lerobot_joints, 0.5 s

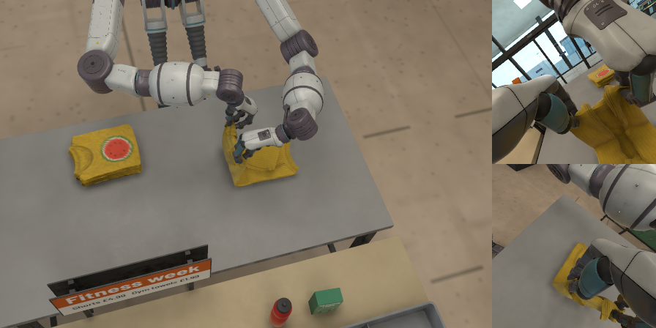R joints 102 23 -76 93 84 -84 -23, 689 57 188, 1 -35 -94, -1 94 -35, 0, tips 20 47 153, 30 63 155, 6 65 152. L joints 81 24 -37 70 97 -82 -61, 833 51 189, 0 -35 -94, 0 94 -35, 0, tips 20 -47 153, 27 -69 155, 6 -66 155. Torso joints 461. Base. Camera 1715 -311 1795, -46 20 -87, 27 96 7
{"right_j1.pos": 102.1, "right_j2.pos": 22.6, "right_j3.pos": -75.6, "right_j4.pos": 92.7, "right_j5.pos": 84.4, "right_j6.pos": -84.5, "right_j7.pos": -22.7, "right_grip.pos": 0, "right_thumb_x.pos": 20.2, "right_thumb_y.pos": 46.9, "right_thumb_z.pos": 152.6, "right_index_x.pos": 30.2, "right_index_y.pos": 63.2, "right_index_z.pos": 155.1, "right_middle_x.pos": 5.8, "right_middle_y.pos": 65.2, "right_middle_z.pos": 152.4, "left_j1.pos": 81.3, "left_j2.pos": 23.6, "left_j3.pos": -37.0, "left_j4.pos": 69.6, "left_j5.pos": 97.3, "left_j6.pos": -81.7, "left_j7.pos": -61.4, "left_grip.pos": 0, "left_thumb_x.pos": 20.1, "left_thumb_y.pos": -47.4, "left_thumb_z.pos": 153.3, "left_index_x.pos": 26.6, "left_index_y.pos": -68.6, "left_index_z.pos": 154.7, "left_middle_x.pos": 6.1, "left_middle_y.pos": -66.1, "left_middle_z.pos": 155.0, "t1.pos": 460.6, "forward.pos": 0.0, "left.pos": 0.0, "turn_left.pos": 0.0}

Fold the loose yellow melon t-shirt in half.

{"right_j1.pos": 103.2, "right_j2.pos": 17.6, "right_j3.pos": -77.7, "right_j4.pos": 88.9, "right_j5.pos": 82.8, "right_j6.pos": -86.6, "right_j7.pos": -21.1, "right_grip.pos": 0, "right_thumb_x.pos": 25.8, "right_thumb_y.pos": 80.8, "right_thumb_z.pos": 137.6, "right_index_x.pos": 28.2, "right_index_y.pos": 38.0, "right_index_z.pos": 143.0, "right_middle_x.pos": 6.4, "right_middle_y.pos": 57.7, "right_middle_z.pos": 149.1, "left_j1.pos": 79.5, "left_j2.pos": 25.2, "left_j3.pos": -35.0, "left_j4.pos": 67.9, "left_j5.pos": 101.3, "left_j6.pos": -81.8, "left_j7.pos": -65.7, "left_grip.pos": 0, "left_thumb_x.pos": 25.9, "left_thumb_y.pos": -83.5, "left_thumb_z.pos": 136.9, "left_index_x.pos": 29.0, "left_index_y.pos": -44.4, "left_index_z.pos": 143.9, "left_middle_x.pos": 6.8, "left_middle_y.pos": -54.0, "left_middle_z.pos": 148.8, "t1.pos": 460.4, "forward.pos": 0.0, "left.pos": 0.0, "turn_left.pos": 0.0}
